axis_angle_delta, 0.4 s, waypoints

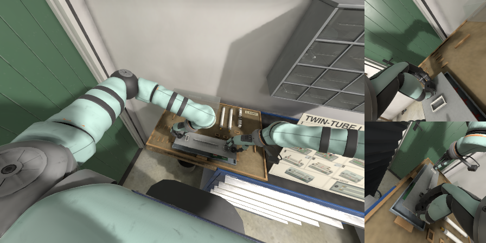R 367 -126 1045, 0 0 -100, 10 100 0, 19, tips 13 23 104, 21 54 105, 5 55 106. L 360 133 1047, 0 0 -100, 11 -99 0, 18, tips 14 -23 104, 21 -54 106, 6 -55 106. Base. Head 18 52. Camera 67 24 1560, 58 19 -79, 31 -95 0

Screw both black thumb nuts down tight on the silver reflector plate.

right position: 0.0 -0.2 0.0; rotation: 0.00 0.00 1.00 31.2; gripper: 3.0; thumb: 0.0 -0.6 0.0; index: -0.1 0.8 0.0; middle: 0.0 0.8 0.0
left position: -0.1 -0.1 0.1; rotation: -0.01 0.00 1.00 33.4; gripper: 3.0; thumb: 0.0 0.7 0.0; index: 0.0 -0.8 0.0; middle: 0.0 -0.7 0.0
base: 0.0 0.1 0.0
head: -0.1 0.0
